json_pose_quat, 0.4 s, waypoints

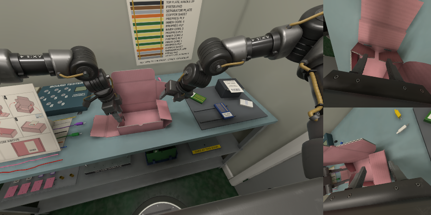R 553 -123 136, 44 34 -83, 0 -92 -38, 65. L 543 123 72, 1 -15 -99, 100 2 1, 53. Base. Head -10 47. Camera 127 -15 538, 67 -12 -73, -17 -98 0
{"right": {"position": [0.553, -0.123, 0.136], "rotation": [0.188, -0.956, 0.046, -0.222], "gripper": 0.065}, "left": {"position": [0.543, 0.123, 0.072], "rotation": [0.056, 0.697, 0.713, -0.048], "gripper": 0.053}, "base": [0.000, 0.000, 0.000], "head": [-0.175, 0.820]}

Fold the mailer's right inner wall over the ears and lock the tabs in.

{"right": {"position": [0.565, -0.133, 0.097], "rotation": [0.300, -0.919, 0.075, -0.242]}, "left": {"position": [0.544, 0.124, 0.063], "rotation": [0.051, 0.696, 0.714, -0.048], "gripper": 0.054}}
